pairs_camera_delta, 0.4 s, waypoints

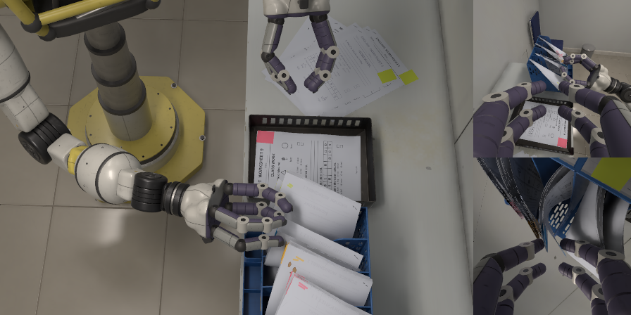R 100 155 1586, 94 20 -27, 34 -50 79, 31, tips 30 -27 234, 29 29 234, -29 27 235, -29 -26 234. L 146 -174 1552, 7 97 23, -100 8 -4, 25, tips 30 25 235, 29 -25 235, -29 -25 235, -29 26 234. Camera 2491, 0 -42 -91

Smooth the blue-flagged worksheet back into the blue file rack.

R: grip=-12 thumb thumb_x=+0 thumb_y=+7 thumb_z=+0 index index_x=+0 index_y=-6 index_z=+0 middle middle_x=+0 middle_y=-8 middle_z=+0 ring ring_x=+0 ring_y=+8 ring_z=+0 | L: position x=+0 y=+0 z=+0 grip=+1 thumb thumb_x=+0 thumb_y=+1 thumb_z=+0 index index_x=+0 index_y=+0 index_z=+0 middle middle_x=+0 middle_y=+0 middle_z=+0 ring ring_x=+0 ring_y=+0 ring_z=+0
